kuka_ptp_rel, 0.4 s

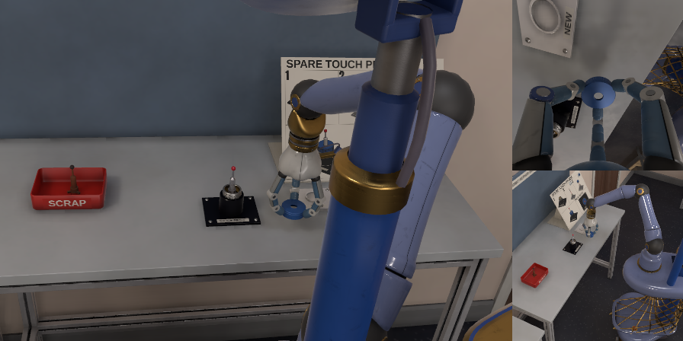R joints 70 41 57 100 -38 61 -143, 466 -229 64, 0 0 -100, -80 60 0, 45, tips 0 -29 146, 26 16 146, -27 16 146. Torso joints 493. Camera -299 423 792, 68 -49 -54, -54 -84 8

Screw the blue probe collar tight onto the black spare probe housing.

PTP_REL {A1 -2.01, A2 -3.82, A3 4.25, A4 -8.83, A5 4.80, A6 10.77, A7 -4.67}
GRIP(30.3)
SET_index({index_x 0.9, index_y 0.2, index_z 1.0})
SET_middle({middle_x -1.2, middle_y -0.1, middle_z 1.1})
